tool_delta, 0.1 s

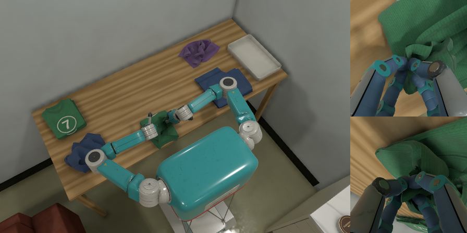R -33 1479 777, -38 87 31, -72 -7 -69, 3, tips 0 -5 123, 7 0 121, 0 11 118, -10 0 123. L -154 1478 702, -10 88 47, 74 -25 62, 0, tips 0 7 123, 8 0 124, 0 -7 123, -12 0 120. Base. Camera 2351, 0 88 47, 100 0 0

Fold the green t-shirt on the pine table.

R514502505500495500497t500533469i464500461m500469472r541500455 L485494505498505500499t500466468i458500452m500542452r536500465 B500500500
